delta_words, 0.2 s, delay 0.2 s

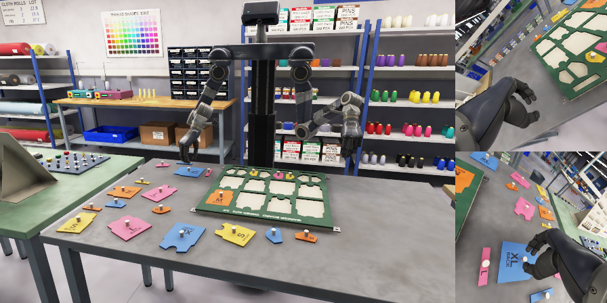R -175 448 1183, 1 100 0, -68 1 -73, 22, tips 15 28 124, 24 66 125, 6 65 126, -10 40 66, -21 39 59. L 497 394 1101, 0 100 0, 26 0 97, 21, tips 15 -28 125, 23 -65 125, 6 -65 125, -10 -41 66, -21 -39 60. Base. Camera 513, 0 33 94, 100 1 0

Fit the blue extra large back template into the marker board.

R left 11 down 18 away 3 cw 2 close 1t500500500i500500500m500500500r500500500l500500501 L right 0 close 1t500499499i500501500m500501500r500500500l501500500 B500500500
